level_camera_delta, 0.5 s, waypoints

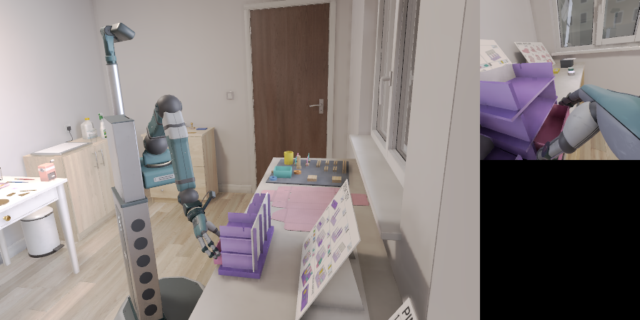R -98 603 1026, 70 68 -22, -26 -4 -96, 86, tips 15 -4 124, 21 98 126, 4 97 126. Base. Camera 669, -1 28 96, 100 5 0

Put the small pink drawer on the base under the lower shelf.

R500502500500500500487t500501500i500500500m500500500 B500500500
